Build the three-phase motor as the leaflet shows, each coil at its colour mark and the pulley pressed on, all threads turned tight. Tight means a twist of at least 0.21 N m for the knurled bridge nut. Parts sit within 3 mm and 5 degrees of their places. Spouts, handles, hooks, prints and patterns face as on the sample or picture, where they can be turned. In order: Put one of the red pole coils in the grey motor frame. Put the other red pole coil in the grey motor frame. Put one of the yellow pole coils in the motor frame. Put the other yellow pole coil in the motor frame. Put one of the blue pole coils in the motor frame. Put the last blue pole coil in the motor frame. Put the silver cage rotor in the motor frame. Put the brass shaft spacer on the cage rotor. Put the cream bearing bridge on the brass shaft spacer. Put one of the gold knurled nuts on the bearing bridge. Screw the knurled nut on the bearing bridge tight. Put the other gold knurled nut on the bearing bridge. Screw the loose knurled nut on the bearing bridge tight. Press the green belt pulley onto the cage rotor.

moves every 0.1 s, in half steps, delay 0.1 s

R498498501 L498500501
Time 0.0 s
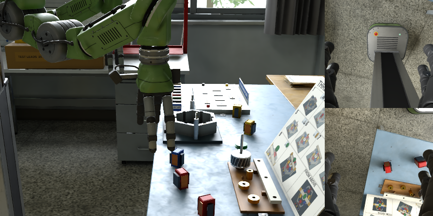C519 R495578443500600500478500598126t518426647i518574647m482574647r482426647e438538489 L456578590500600500522500403126t518574647i518426647m482426647r482574647e385541604

R505508504t500506500i500494500m500494500r500506500 L511500499500498500500
R516520509500498500500t500512500i500489500m500489500r500511500 L529502496500496500500
R528534514501482497500t500511500i500489500m500489500r500511500e506508499 L550504491500492500500e553516490
R535544520502458495500t500509499i500490499m500490499r500510499 L564504488500488500500
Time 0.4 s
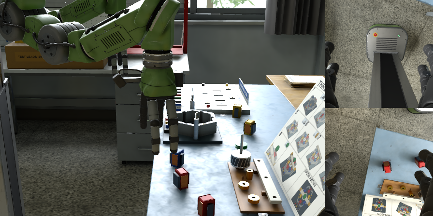C519 R499583445500600501472500596110t518437647i518563647m482563647r482437647e440540489 L462579589500600500526500403126t518574647i518426647m482426647r482574647e391542603

R539550522504438491500t500506500i500489500m500489500r500511500 L572506491499486498500
R540550519505422488500t500505500i500489500m500489500r500511500 L573506497499484498500
R538550520508414489500t500505500i500488500m500488500r500512500 L570506508499484498500
R535546520510412490500t500507500i500489500m500489500r500511500 L565506520499482498500
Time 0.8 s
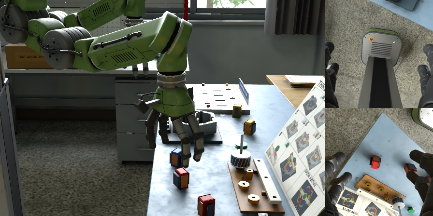C519 R508594449505600507426499567090t518445647i518550647m482550647r482450647e443543489 L478580589499600500536500407126t518574647i518426647m482426647r482574647e407544600

R534544518511412492500t500508500i500489500m500489500r500511500 L553504540501480497500
R534544518512414493500t500508500i500488500m500488500r500512500e539504479 L536504558501480497500e527496508
R535546520513414495500t500509500i500488500m500488500r500512500 L516504568499480498500
R537546519512418496500t500509500i500488500m500488500r500512500 L498502573499480498500
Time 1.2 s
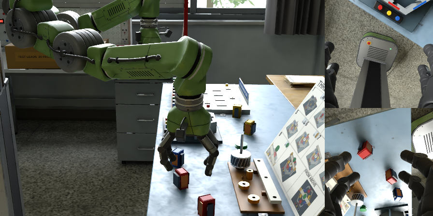C519 R517605453500598519400499507066t518455647i518536647m482536647r482464647e452543484 L487581600499600499550500413126t518574647i518426647m482426647r482574647e414543602

R534542518510428497500t500509500i500495500m500495500r500505500 L486500576502478499500
R533538519509440500500t500511500i500496500m500496500r500504500 L481500574502478499500
R529534516504458500500t500504500 L475500572502478499500
R525530514502476499500t500510498i500482495m500482495r500518495 L471500570500476500500
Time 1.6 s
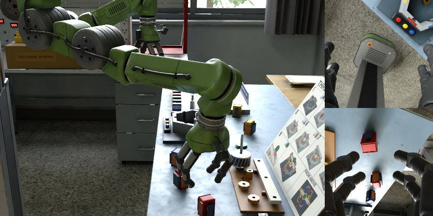C519 R524614457490597523407499462048t518466647i518530647m482530647r482470647e464540480 L484582616500600500564500423126t518574647i518426647m482426647r482574647e411544604

R517524511502490499500t500503500i500499500m500499500r500501500 L470500571500476500500
R511516508t500507499i500493498m500493498r500507498 L470498571503476501500
R505508504t500501501i500508502m500508502r500492502 L470500571503478501500
L471500568500478500500
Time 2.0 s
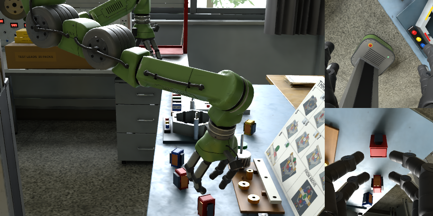C519 R527618459489596524409500458034t518473646i518523645m482523645r482477645e468540479 L478582631500600500577500436126t518574647i518426647m482426647r482574647e409544606

R499498503 L469500569500478500500
L470500571503478501500
L471500572503478501500
L471500570500480500500
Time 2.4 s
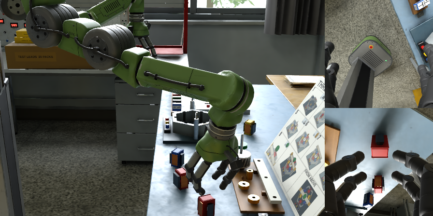C519 R528618459489596524409500458041t518472647i518528647m482528647r482472647e468540479 L472582646500600500586500450126t518574647i518426647m482426647r482574647e408544609

L471498570500482500500
L470498571501482502500
L470500571503482501500
L471500568502484499500
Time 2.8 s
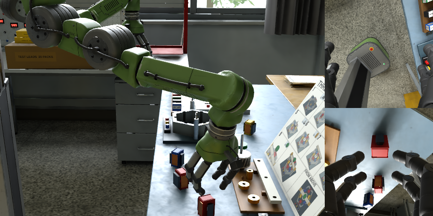C519 R528618459489597524409500458041t518472647i518529647m482529647r482471647e468540479 L466582661500600500593500462126t518574647i518426647m482426647r482574647e410543614

L471498568500486500500
L471500565500488500500
L476500556503490501500
L481498542503492501500
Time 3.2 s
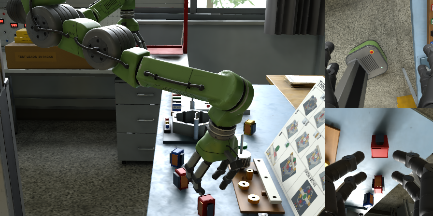C519 R527618459489597524409500458041t518472647i518529647m482529647r482471647e468540479 L460582675500600499596500471126t518574647i518426647m482426647r482574647e412542620

L488498524
R497498499
hold
hold
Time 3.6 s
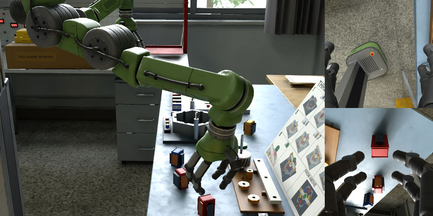C519 R527618459489597524409500458041t518472647i518529647m482529647r482471647e468540479 L459582678500600500596500473126t518574647i518426647m482426647r482574647e412542621

hold
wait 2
R496498502 L496500502
hold
hold
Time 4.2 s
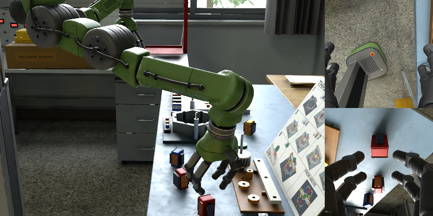C519 R527618459489597524409500458041t518472647i518529647m482529647r482471647e467540479 L459582679500600500596500473126t518574647i518426647m482426647r482574647e412542621

R496498502
R494512510500502500500
R489528517499504498500
R488536520497504499500
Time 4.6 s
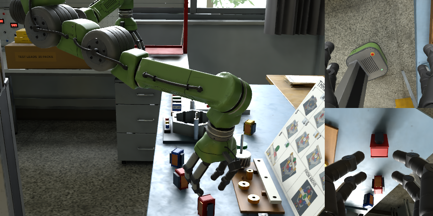C519 R526621461490597524409500460041t518472647i518529647m482529647r482471647e466542481 L459582678500600500596500473126t518574647i518426647m482426647r482574647e412542621

R489538517498504501500
R494530510500502500500
R497520504
R498510501 L497498499
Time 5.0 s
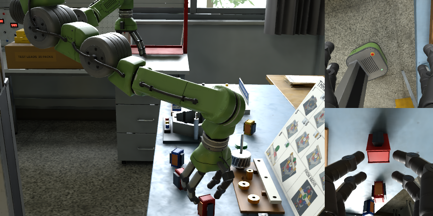C519 R525628463490597523408500461041t518472647i518529647m482529647r482471647e465545482 L459582679500600500596500473126t518574647i518426647m482426647r482574647e412542621

hold
hold
hold
Rt500506500i500494500m500494500r500506500
Rt500511500i500489500m500489500r500511500
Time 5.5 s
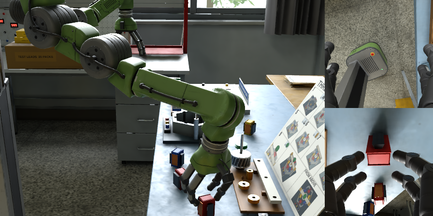C519 R525629463490597523408500461039t518473647i518528647m482528647r482472647e465546482 L458582678500600500596500473126t518574647i518426647m482426647r482574647e412542621

Rt500507498i500490497m500490497r500510497
Rt500516494i500477491m500477491r500523491
Rt500525488i500464482m500468483r500532483
Rt500527487i500462480m500471484r500529484
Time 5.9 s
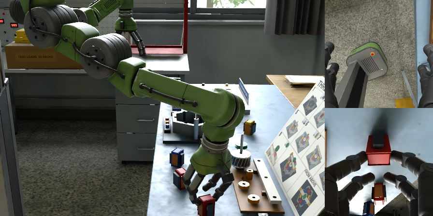C519 R525629463490597523408500461028t518478646i518522646m482506640r482494640e465546482 L459582678500600500596500473126t518574647i518426647m482426647r482574647e412542621

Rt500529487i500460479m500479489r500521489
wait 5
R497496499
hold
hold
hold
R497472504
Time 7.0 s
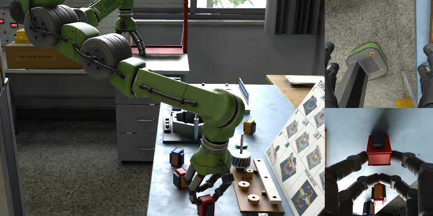C519 R525629463490597523408500461027t518479646i518522646m482505641r482495641e465546482 L459582678500600500596500473126t518574647i518426647m482426647r482574647e412542621

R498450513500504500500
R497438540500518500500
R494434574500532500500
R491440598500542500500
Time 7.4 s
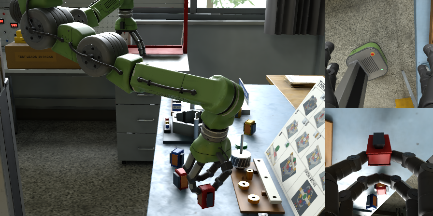C519 R525619469492597524405500470027t518479646i518522646m482505641r482495641e459546488 L459581678500600500596500473126t518574647i518426647m482426647r482574647e412542621

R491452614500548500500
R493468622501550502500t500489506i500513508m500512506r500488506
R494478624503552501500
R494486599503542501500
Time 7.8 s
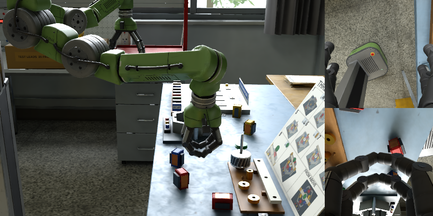C519 R524609494502597524400500505001t518490644i518507643m482508643r482492643e447551499 L458582679500600500596500473126t518574647i518426647m482426647r482574647e412542621

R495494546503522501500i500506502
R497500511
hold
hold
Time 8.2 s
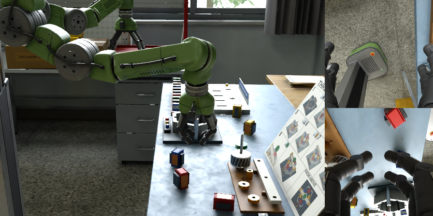C519 R523608504505597525402500520017t518483647i518516647m482517647r482483647e444552501 L458582679500600500596500473126t518574647i518426647m482426647r482574647e412542621

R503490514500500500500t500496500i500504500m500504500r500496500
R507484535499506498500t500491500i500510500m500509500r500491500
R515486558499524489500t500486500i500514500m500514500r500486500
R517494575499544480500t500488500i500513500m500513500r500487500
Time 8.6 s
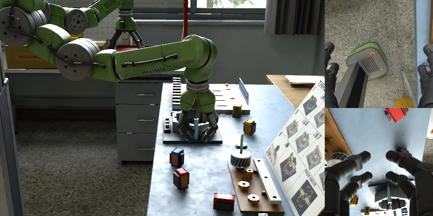C519 R525606508508597524403501524030t518477647i518522647m482522647r482478647e443553503 L459582678500600500596500473126t518574647i518426647m482426647r482574647e412542621

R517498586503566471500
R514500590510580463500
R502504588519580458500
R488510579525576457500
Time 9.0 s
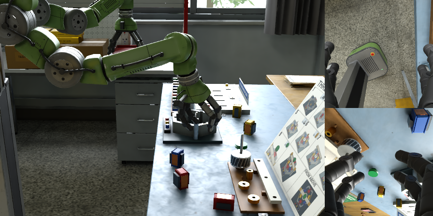C519 R530606527539591515430519569050t518467647i518533647m482533647r482467647e427562507 L458582679500600500596500473126t518574647i518426647m482426647r482574647e412542621

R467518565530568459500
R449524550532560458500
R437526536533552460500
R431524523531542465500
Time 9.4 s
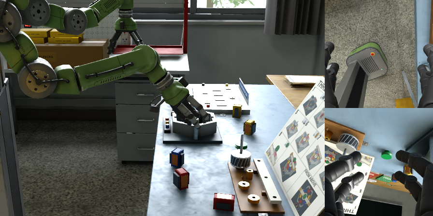C519 R523609540569572505477515596050t518467647i518533647m482533647r482467647e409567500 L458582679500600500596500473126t518574647i518426647m482426647r482574647e412542621

R432522513528530471500
R443520508519516481500
R456516503509508491500
R471510502
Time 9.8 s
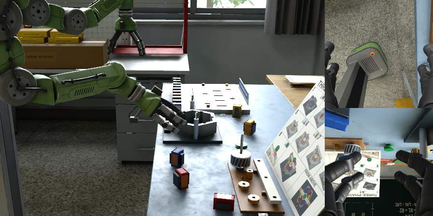C519 R510613543582558501498501600050t518467647i518533647m482533647r482467647e402567490 L458582679500600500596500473126t518574647i518426647m482426647r482574647e412542621

R481508499
hold
hold
R497498499502500499500
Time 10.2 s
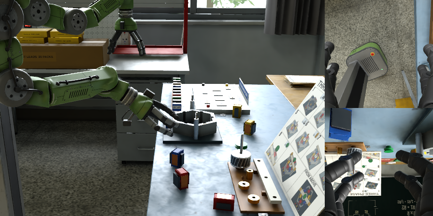C519 R507615543582557501499500600050t518467647i518533647m482533647r482467647e402567489 L458582679500600500596500473126t518574647i518426647m482426647r482574647e412542621

hold
hold
B501498498
B506489492
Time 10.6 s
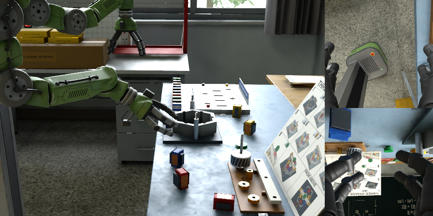C519 R507614543582557501499500600050t518467647i518533647m482533647r482467647e402567488 L459582679500600500596500473126t518574647i518426647m482426647r482574647e413542621

R501500497 B512477482
R505502493501500502500 B518465473
B522456466
B525449462
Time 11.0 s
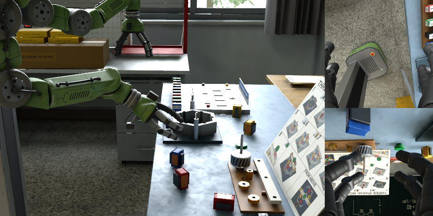C519 R513614527582557496505500600050t518467647i518533647m482533647r482467647e406566476 L474582665501600500594499467126t518574647i518426647m482426647r482574647e427542607

B526446459
B525447459
B523452463
B520459469
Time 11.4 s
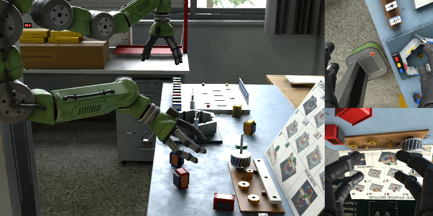C519 R527615490580558486517500599050t518467647i518533647m482533647r482467647e413566453 L504582631499600500590501456126t518574647i518426647m482426647r482574647e450542582

B515470477
B509482485
hold
hold
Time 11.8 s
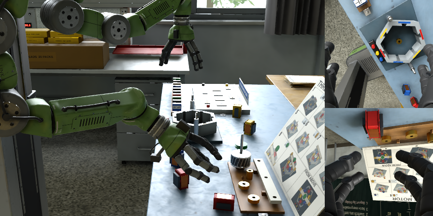C519 R530615471580558482523499597050t518467647i518533647m482533647r482467647e415566444 L517581613500600501587501450126t518574647i518426647m482426647r482574647e457542571

hold
hold
hold
hold
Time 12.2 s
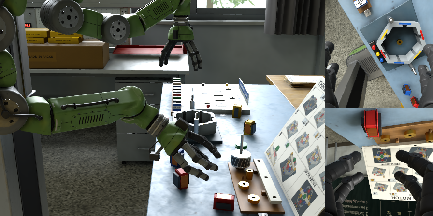C519 R529614474580557481523500597050t518467647i518533647m482533647r482467647e415567445 L515582617500600500587500450126t518574647i518426647m482426647r482574647e457542571

hold
hold
hold
hold
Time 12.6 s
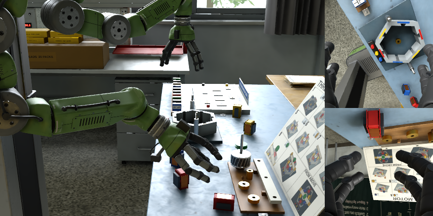C519 R530615472580558481523500597050t518467647i518533647m482533647r482467647e415567445 L516582615500600500587500450126t518574647i518426647m482426647r482574647e457542571

R496518500
R496540497
R495548496
R495546496
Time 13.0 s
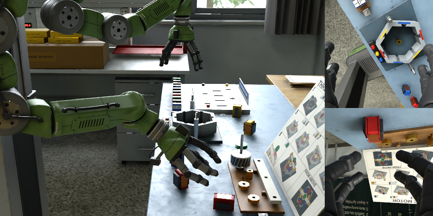C519 R530620473580557481523500597050t518467647i518533647m482533647r482467647e415568445 L516582616500600500587500450126t518574647i518426647m482426647r482574647e457542571

R494536497
R495520498
R497508499
R497502499
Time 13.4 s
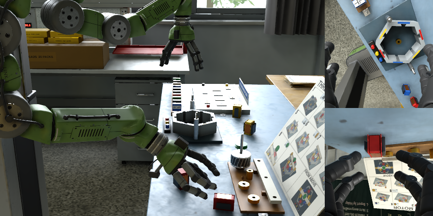C519 R529627472580557481523500597050t518467647i518533647m482533647r482467647e416568446 L516582615500600500587500450126t518574647i518426647m482426647r482574647e457542571

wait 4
R499500498
hold
R499500498
R499500498
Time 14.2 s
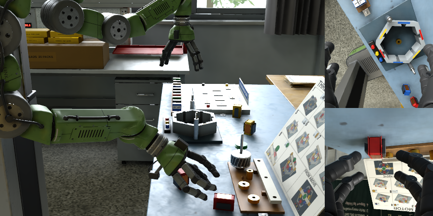C519 R529627472580557481523500597050t518467647i518533647m482533647r482467647e416568446 L516582615500600500587500450126t518574647i518426647m482426647r482574647e457542571

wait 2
R515508490
R531516481500498500500
R537520480500496500500
R538522482
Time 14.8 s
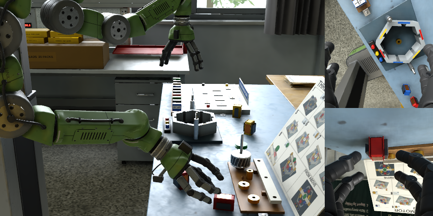C519 R534630469580557482522500598050t518467647i518533647m482533647r482467647e418570450 L516582615500600500587500450126t518574647i518426647m482426647r482574647e457542571

R530518488
R520512494
R508506498
R501502497
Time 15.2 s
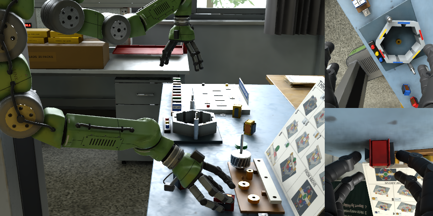C519 R540633468580557483521500598050t518467647i518533647m482533647r482467647e422571452 L516582615500600500587500450126t518574647i518426647m482426647r482574647e457542571

hold
hold
Rt500503500i500497500m500497500r500503500
Rt500509500i500491500m500492500r500508500
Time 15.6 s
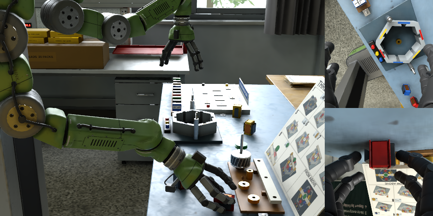C519 R540634467580557483521500598049t518468647i518533647m482533647r482467647e422571452 L516582615500600500587500450126t518574647i518426647m482426647r482574647e457542571

Rt500512500i500488500m500488500r500512500
Rt500505500i500495500m500495500r500505500
Rt500504498i500491497m500493498r500507498
Rt500513495i500478492m500482493r500518493
